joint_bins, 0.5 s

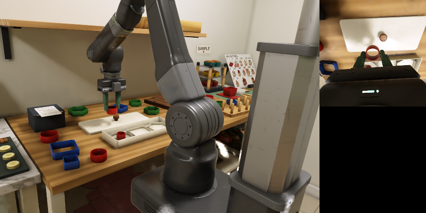R joints -4 35 92 0 53 5, 530 -31 955, 0 0 -100, -1 -100 0, 44. Torso joints 471. Base. Camera -305 473 1270, 70 -65 -30, -67 -74 6

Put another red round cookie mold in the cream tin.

108 93 187 128 104 148 92 128 128 128 128
